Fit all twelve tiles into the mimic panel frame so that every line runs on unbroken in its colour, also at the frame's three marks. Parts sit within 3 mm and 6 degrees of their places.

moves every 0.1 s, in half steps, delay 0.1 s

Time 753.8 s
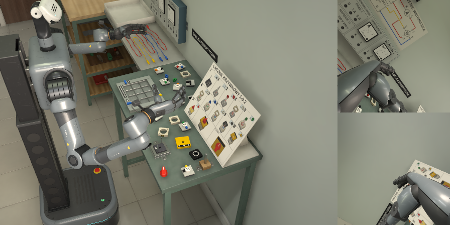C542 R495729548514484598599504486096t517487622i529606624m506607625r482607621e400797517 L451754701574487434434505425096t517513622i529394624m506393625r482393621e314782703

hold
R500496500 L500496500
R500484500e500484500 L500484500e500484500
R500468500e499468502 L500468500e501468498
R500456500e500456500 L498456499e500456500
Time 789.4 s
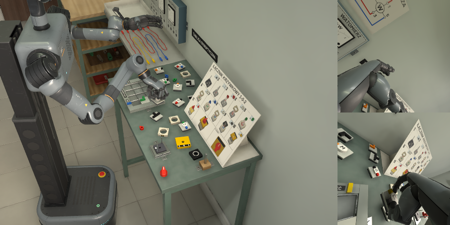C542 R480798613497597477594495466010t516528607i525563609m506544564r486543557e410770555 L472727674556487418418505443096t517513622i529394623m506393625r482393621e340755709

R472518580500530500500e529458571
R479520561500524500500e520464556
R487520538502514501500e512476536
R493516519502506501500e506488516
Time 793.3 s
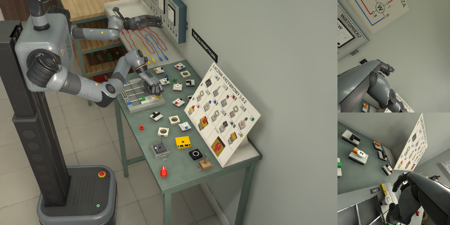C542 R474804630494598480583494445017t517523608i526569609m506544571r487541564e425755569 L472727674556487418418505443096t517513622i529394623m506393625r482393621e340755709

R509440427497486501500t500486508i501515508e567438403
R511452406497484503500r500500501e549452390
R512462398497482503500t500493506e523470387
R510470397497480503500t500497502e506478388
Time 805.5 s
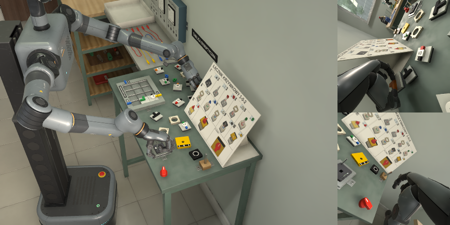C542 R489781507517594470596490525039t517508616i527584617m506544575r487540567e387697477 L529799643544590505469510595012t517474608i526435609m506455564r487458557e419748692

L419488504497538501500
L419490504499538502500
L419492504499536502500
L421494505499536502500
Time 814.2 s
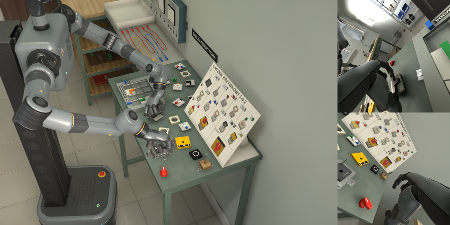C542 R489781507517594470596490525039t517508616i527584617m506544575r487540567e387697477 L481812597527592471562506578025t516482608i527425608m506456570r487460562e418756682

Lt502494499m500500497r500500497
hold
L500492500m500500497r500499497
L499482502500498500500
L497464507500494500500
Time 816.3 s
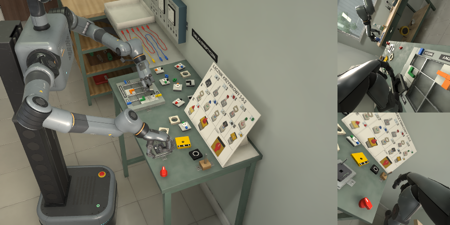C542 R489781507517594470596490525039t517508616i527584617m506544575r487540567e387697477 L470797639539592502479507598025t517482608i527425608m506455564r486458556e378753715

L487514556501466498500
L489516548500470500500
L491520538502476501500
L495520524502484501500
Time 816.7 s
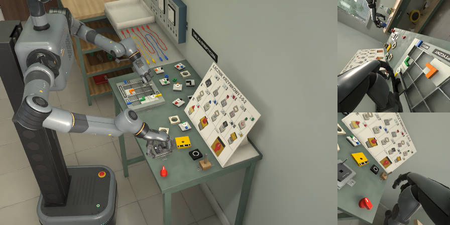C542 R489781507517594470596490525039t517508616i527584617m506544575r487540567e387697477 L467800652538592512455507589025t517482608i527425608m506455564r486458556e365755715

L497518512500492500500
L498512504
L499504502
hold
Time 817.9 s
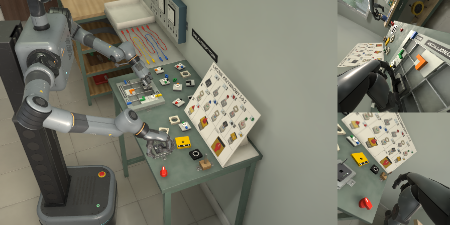C542 R489781507517594470596490525039t517508616i527584617m506544575r487540567e387697477 L467808656537592515450506587025t517482608i527425608m506455564r486458556e361757713

L500514500
L500514500
L500512500
L500506500
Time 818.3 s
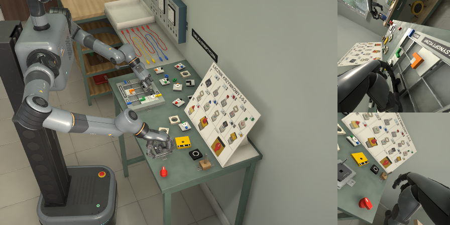C542 R489781507517594470596490525039t517508616i527584617m506544575r487540567e387697477 L467811656537592515450506587025t517482608i527425608m506455564r486458556e361758712

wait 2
Lt501497500i500503500
Lt500501500i500501500
Li500499500
Lt500502500i500498500
Lt500502500i500498501
Lt500502501i500498502
L500498500t500502501
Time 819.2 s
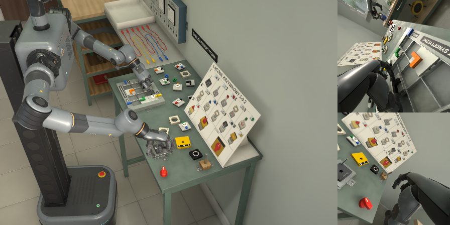C542 R489781507517594470596490525039t517508616i527584617m506544575r487540567e387697477 L467812656537592515450506587029t517484608i527423609m506455564r486458556e361758712

Lm500501504r500501504
Lm500501507r500502506
L500498500m500502508r500503507
L500492500m500500506r500501506
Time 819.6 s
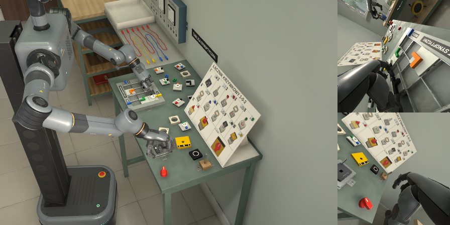C542 R489781507517594470596490525039t517508616i527584617m506544575r487540567e387697477 L467811656537592515450506587031t517486609i527421611m506456567r487459559e361758712

L500482500m500500504r500500505
L502472510m500499503
L510464527
L519464550498498499500t500495499i499505499
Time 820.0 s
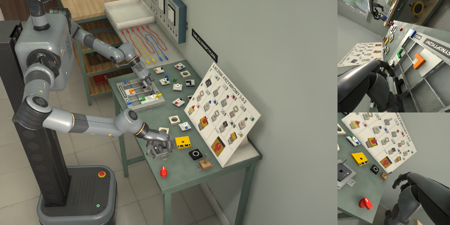C542 R489781507517594470596490525039t517508616i527584617m506544575r487540567e387697477 L467808656537592515450506587031t517486609i527421611m506457574r487460566e361757713

L529472575496496498500i499510499e504458530
L534484588496494498500
L536492594498494499500t500496499
L538500595498494499500i500502499
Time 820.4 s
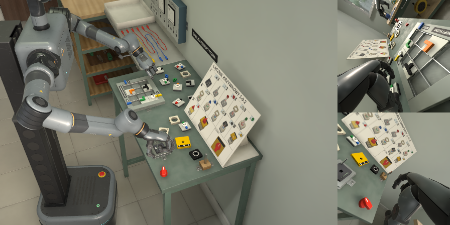C542 R489781507517594470596490525039t517508616i527584617m506544575r487540567e387696477 L472802671538591514448508585023t517482608i526429610m506456575r487460566e362748720

L536506594496496498500t500497500
L532514583496496498500t500497500
L526520567498496499500t500501500i500501500
L517524545t500498499i500503499m500500498r500500499
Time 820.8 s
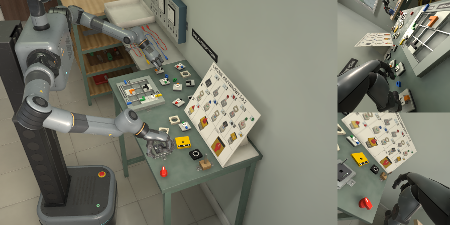C542 R489781507517594470596490525039t517508616i527584617m506544575r487540567e387697477 L480803691538591514445511583018t517478608i526432609m506456575r487460566e366739724

L506524520t500500499i500501500m500500501r500500501
L500518504t500498500i500499500m500500501
Lm500500501r500500501
hold
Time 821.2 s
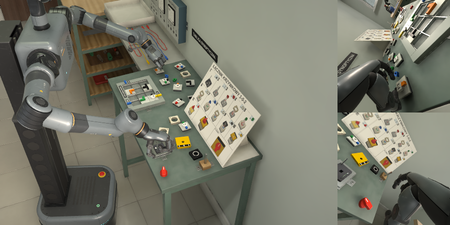C542 R489781507517594470596490525039t517508616i527584617m506544575r487540567e387697477 L482808697538591514445511583016t517477607i526433609m506456575r487460567e369740724

hold
L500506500
L499510502
L499514502
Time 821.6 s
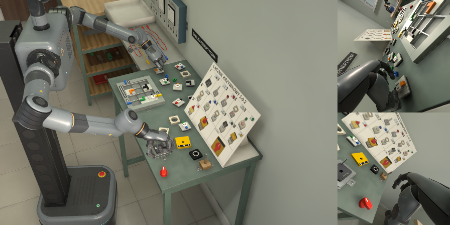C542 R489781507517594470596490525039t517508616i527584617m506544575r487540567e387697477 L482809697538591514444511582016t517476607i526432609m506456575r487460567e369740724

L498520499
L498518499
L500510500
L500504500500498500500
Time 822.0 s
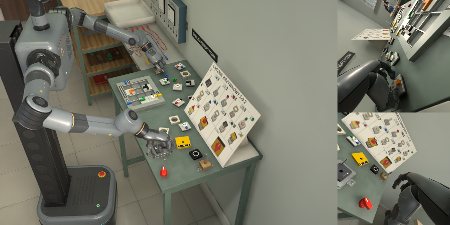C542 R489781507517594470596490525039t517508616i527584617m506544575r487540567e387697477 L482812697538591514445511583016t517476607i526432609m506456575r487460567e369742723

hold
hold
L500502500t501498500i500502500
Lt501495500i500505500
hold
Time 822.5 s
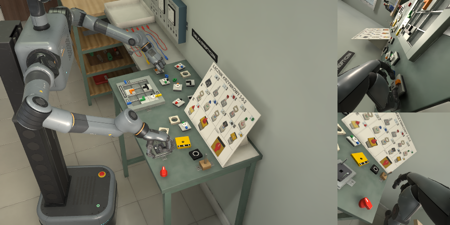C542 R489781507517594470596490525039t517508616i527584617m506544575r487540567e387697477 L482812697538591514444511582015t517476607i526432609m506456575r487460567e369742723

Li499505500
Li500505500
Lt500498500i500500501
Lt500502500i500501500
Lt500499500i500502499m500500499r500500498
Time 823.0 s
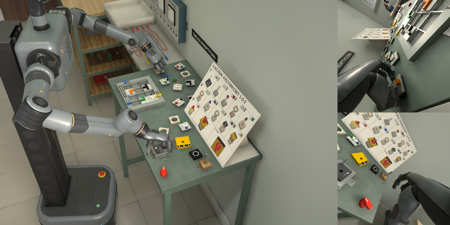C542 R489781507517594470596490525039t517508616i527584617m506544575r487540567e387697477 L482812697538591514444511582008t517472607i525438609m506456575r487460567e369742723

Lt501497499i500505498m500500497r500500497
Li500505497
Lt501495498i500506497m500500497r500500497
Lt500496499i499505498m500500497r500500497
Lt500498500i500503500m500500497r500500497
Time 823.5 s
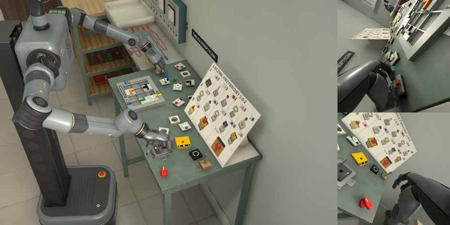C542 R489781507517594470596490525039t517508616i527584617m506544575r487540567e387697477 L482813697538591514444511582007t517471607i525439608m506456572r487460564e369742723

Lt500499500m500500497r500500497
Li500503499m500500497
Lt501497499i500504498m500500497r500499498
L502494501t501498499i500503499m500500497r500499498
L500482500t501497499i500504499
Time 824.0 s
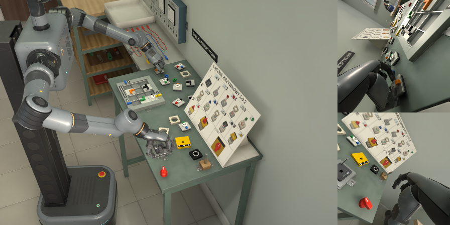C542 R489781507517594470596490525039t517508616i527584617m506544575r487540567e387697477 L482812697538591514444511582007t517471607i525439609m506456567r487459560e369742723

L496462494t500498499i500503499r500499499
L489450482m500500501
L473448454r500500501
L459456431m500500502e463504498
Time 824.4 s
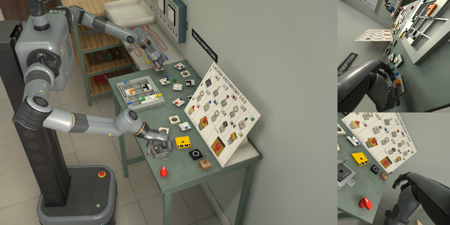C542 R489781507517594470596490525039t517508616i527584617m506544575r487540567e387697477 L481805695538591514444511582007t517471607i525439609m506456566r487458558e367739724

L453468416
L450480413i500504498
L448490412i500503498m500500499
L448496412500500500500
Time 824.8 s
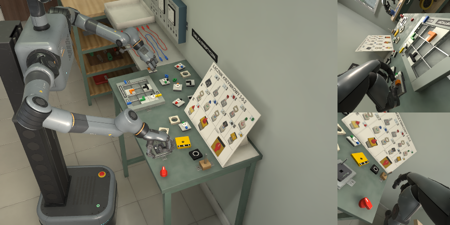C542 R489781507517594470596490525039t517508616i527584617m506544575r487540567e387697477 L471798678538591514444510582007t517471607i525439609m506456567r487458559e359742723

L451502411m500500499
L452510414i500503499m500500501
L457518427
L466520445
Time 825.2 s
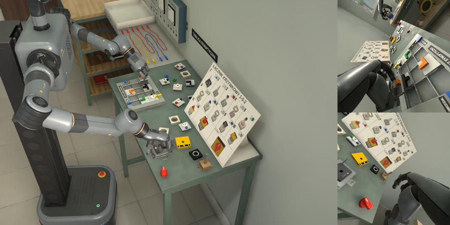C542 R489781507517594470596490525039t517508616i527584617m506544575r487540567e387697477 L460799659538591515444510582007t517471607i525439609m506456566r487458559e352753715

L481520465
L491520482
hold
L498504499
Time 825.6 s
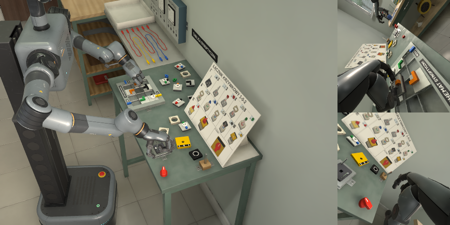C542 R489781507517594470596490525039t517508616i527584617m506544575r487540567e387697477 L456803650538591515444510582007t517471607i525439609m506456568r487458559e349758709

hold
hold
L501506503498498499500
L501512503497496497500
L501516503
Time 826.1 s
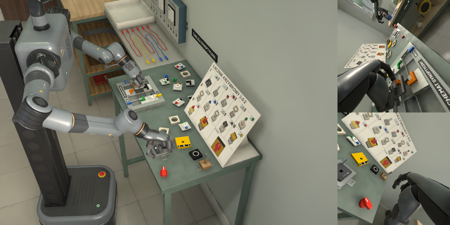C542 R489781507517594470596490525039t517508616i527584617m506544575r487540567e387697477 L455804651538591514443511581007t517471607i525439609m506456568r487458559e348759708

L499518502500498500500
L500518500
L500516500
L500514500
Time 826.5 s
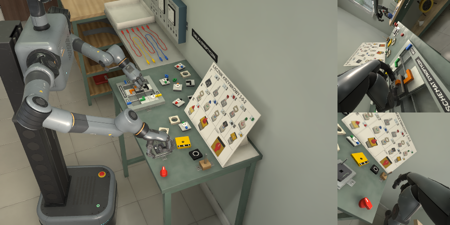C542 R489781507517594470596490525039t517508616i527584617m506544575r487540567e387697477 L455808651539591514442512580007t517471607i525439609m506456568r487458559e347760706

L500514500
L500514500
L500514500t501498500
Li500504498m500500499
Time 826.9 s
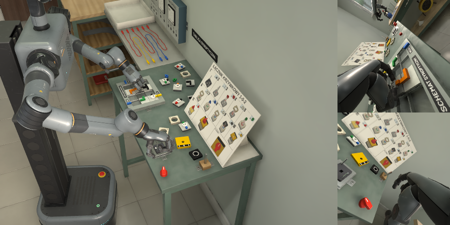C542 R489781507517594470596490525039t517508616i527584617m506544575r487540567e387697477 L455810651539591514442512581007t517471607i525439609m506456568r487458559e347761706

Lt501497499m500500498r500500499
Li499505498m500500497r500499498
Lt501496499
Lt501495499i499506498m500499498r500499498
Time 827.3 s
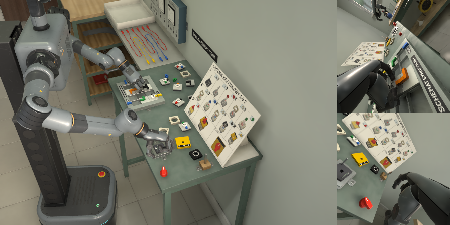C542 R489781507517594470596490525039t517508616i527584617m506544575r487540567e387697477 L455811651539591514442512581007t517471607i525439608m506456565r487458558e347761706

L503500503
L503492503
L504482502
L502476501t502496499
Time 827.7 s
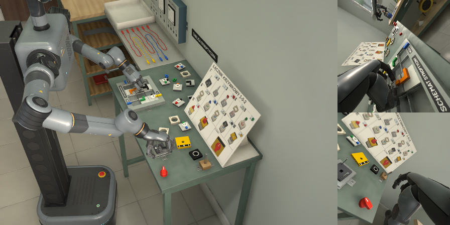C542 R489782507517594470596490525039t517508616i527584617m506544575r487540567e387697477 L455810651539591514442512581007t517471607i525439609m506455564r486457557e347761706

L498476499t502498499i500503498
L498480499t501499499m500501501r500500501
Lm500501502r500501502
Li500503499m500501503
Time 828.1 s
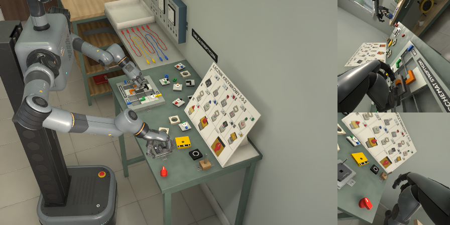C542 R489781507517594470596490525039t517508616i527584617m506544575r487540567e387697477 L455805651539591514442512581007t518471607i525439609m506456565r486458558e347759708

Lr500501502
hold
Le499502497
L500498500497504507500
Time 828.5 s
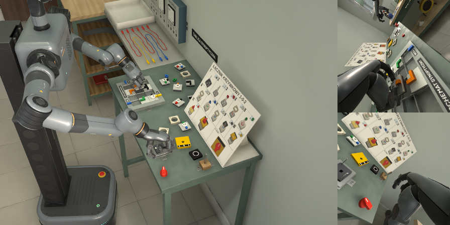C542 R489781507517594470596490525039t517508616i527584617m506544575r487540567e387697477 L456805651539591514442512581007t518471607i525438609m506456567r487458559e347760707

L500500500496506514500
L502508501i500504498
L500516500t500499500
L498516499m500500501
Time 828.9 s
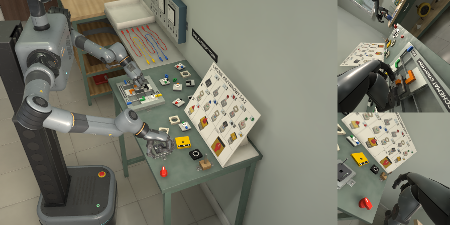C542 R489781507517594470596490525039t517508616i527584617m506544575r487540567e387697477 L456807651533594512443510582007t518471607i525439609m506456567r487458559e351758710

L498514499i500503499
L500514500
L502514501
L500514500
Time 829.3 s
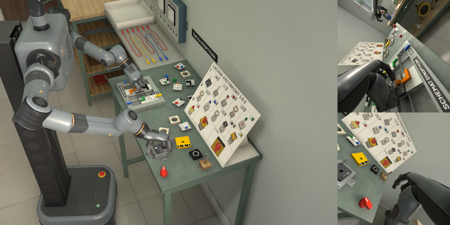C542 R489781507517594470596490525039t517508616i527584617m506544575r487540567e387697477 L455810651533594512443510582008t517472608i525439609m506456568r487458559e351759709

L500512500
hold
L500502500
hold
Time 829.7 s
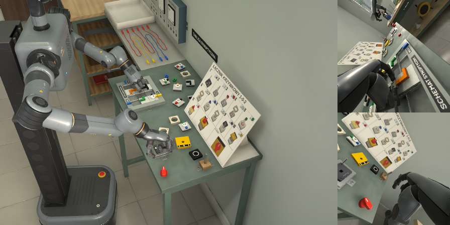C542 R489781507517594470596490525039t517508616i527584617m506544575r487540567e387697477 L455812651534593512443510582008t517471608i525439609m506456568r487458559e350759709

hold
Li500502499
L500500500t500500501i500501500
Lt500501500i500499500
Lt500502500i500498500
Lt500503500i500497500
Lt500504501i500497500
Lt500504500i500497500
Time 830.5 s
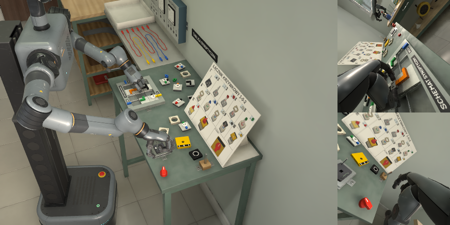C542 R489781507517594470596490525039t517508616i527584617m506544575r487540567e387697477 L455812651533594512443510582011t517474607i525436609m506456568r487458559e351759709

Li500497500
Li500499500
L499498502t501501500
L499492502
L500482500t500499500i500499500m500500502r500501502
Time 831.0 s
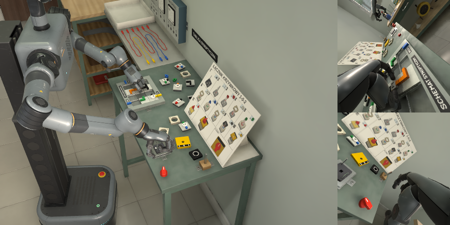C542 R489781507517594470596490525039t517508616i527584617m506544575r487540567e387697477 L455811651533594512443510582015t517477607i526434609m506456568r487458559e350759709

L507470490500498500500t500498500m500500504r500501504
L520460476500494500500m500500505r500501505
L537460458500488500500t500502500i501496500m500500505r500500505
L554468437502480501500
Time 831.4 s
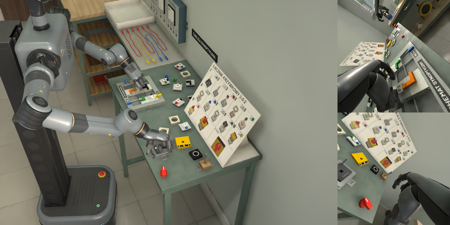C542 R489781507517594470596490525039t517508616i527584617m506544575r487540567e387697477 L458804647533593513441510580014t518475607i526433609m506456572r487460564e355763706

L567476423503476499500r500500502e572572407
L569482417502474496500m500500501e575562400
L567488417501474498500e578546404
L568492419501474498500
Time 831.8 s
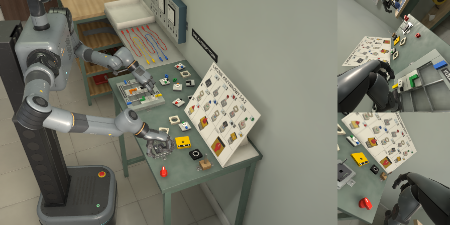C542 R489782507517594470596490525039t517508616i527584617m506544575r487540567e387697477 L472800631531593520427510568018t517478607i526429609m506456575r487460566e372776686

L568494419502474496500
L568498419502476496500
L567500417503476499500e594486435
L567504417503474499500e611466456
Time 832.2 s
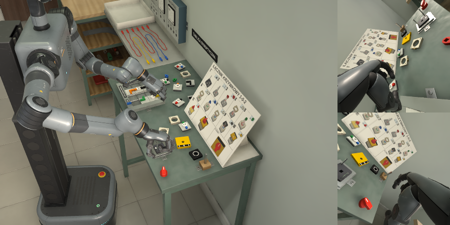C542 R489781507517594470596490525039t517508616i527584617m506544575r487540567e387697477 L486799616528593526417510555019t517478607i526429609m506456575r487460566e385779670

L570506420501474498500e613452460
L571510423501476498500e609440451
L571514423501476498500e599432434
L571518423501474498500e578430408
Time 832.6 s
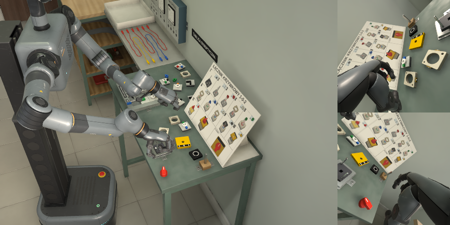C542 R489781507517594470596490525039t517508616i527584617m506544575r487540567e387697477 L500800598523592533408509538019t517478607i526429609m506456575r487460566e409769659

L561524429500478500500e561428402
L547530442500482500500e542430414
L533530467498488499500e525448437
L516526490e510476469
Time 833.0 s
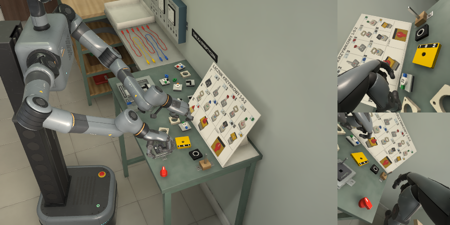C542 R489782507517594470596490525039t517508616i527584617m506544575r487540567e387697477 L513804582517591538403509522019t517478607i526429609m506456575r487460566e424753639

L504520502e502494492
hold
L499504502500500500500
hold
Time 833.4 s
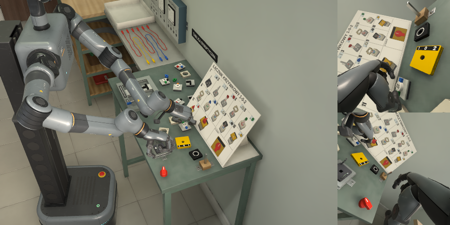C542 R489781507517594470596490525039t517508616i527584617m506544575r487540567e387696477 L515808581516591537402510520019t517478607i526429609m506456575r487460566e425749634

hold
L502504501
L502510501e504494502
L500514500e506494501
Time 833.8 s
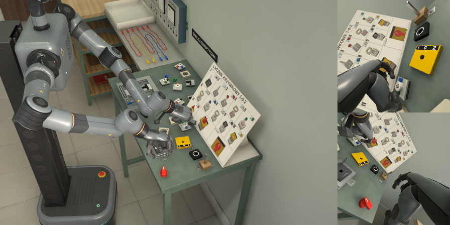C542 R489781507517594470596490525039t517508616i527584617m506544575r487540567e387697477 L516809581516591538402509519019t517478607i526429609m506456575r487460566e424749634

L501518503e501498498
L500516500e500496496
L500510500e501496498
L500504500e500498500
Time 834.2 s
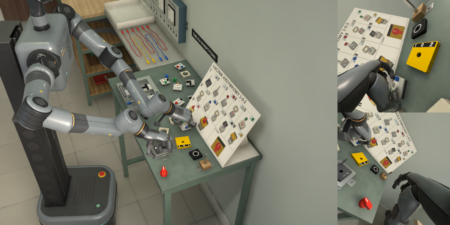C542 R489781507517594470596490525039t517508616i527584617m506544575r487540567e387697477 L516812581516591538402509519019t517478607i526429609m506456575r487460566e425748633

hold
hold
Lt500498501i500503500
Lt500495500i499505500
hold
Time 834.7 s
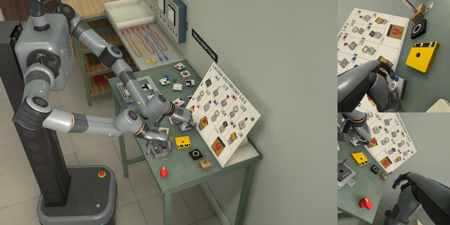C542 R489781507517594470596490525039t517508616i527584617m506544575r487540567e387697477 L516812581517591537402510520018t517478607i526430609m506456575r487460566e425748633

Li499505500
Lt500501500i499505500
Lt500503500
Lt500502500i500501500
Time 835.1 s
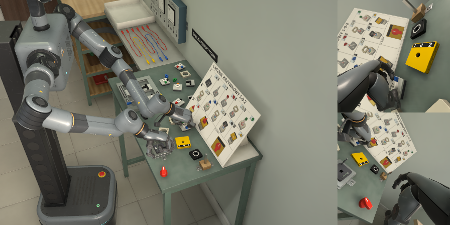C542 R489781507517594470596490525039t517508616i527584617m506544575r487540567e387697477 L516812581517591537402510520012t517475607i525436609m506456575r487460566e425748633

Lt501498499i500501499m500500499
Lt501495499i500503498m500500497r500500497
Lt501494499i500504498
Lm500500497r500500497
